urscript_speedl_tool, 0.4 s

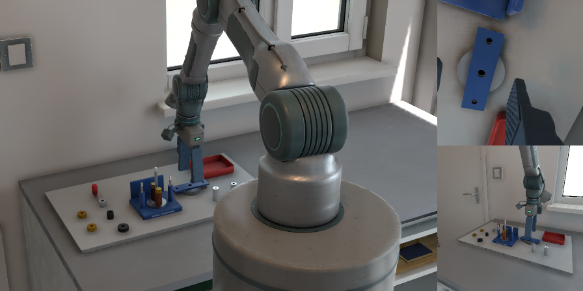R -81 905 1773, -6 99 11, -47 -12 87, 66. Base. Camera 977, 1 43 90, 100 -1 0

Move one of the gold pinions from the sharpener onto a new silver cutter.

speedl(in_tool([0.100, -0.055, -0.183, -0.06, 0.14, -1.13]), a=5)
rq_move(181)
set_base([0.000, 0.000, 0.000])
